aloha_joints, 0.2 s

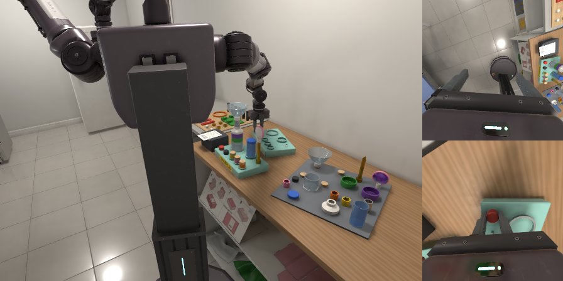R joints 71 32 -114 25 -59 22 88, 572 -460 56, 0 0 -100, 9 -100 0, 27. L joints -29 146 44 95 -84 46 133, 484 251 507, 0 0 -100, 0 -100 0, 110. Torso joints 896. Base. Camera -730 -56 662, 89 -9 -44, -12 -99 -5
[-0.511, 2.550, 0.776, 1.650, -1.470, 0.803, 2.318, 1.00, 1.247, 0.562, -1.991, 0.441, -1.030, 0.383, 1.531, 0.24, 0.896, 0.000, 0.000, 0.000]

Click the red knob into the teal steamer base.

[-0.511, 2.548, 0.776, 1.653, -1.469, 0.802, 2.320, 1.00, 1.248, 0.553, -2.000, 0.424, -1.033, 0.398, 1.526, 0.38, 0.897, 0.000, 0.000, 0.000]
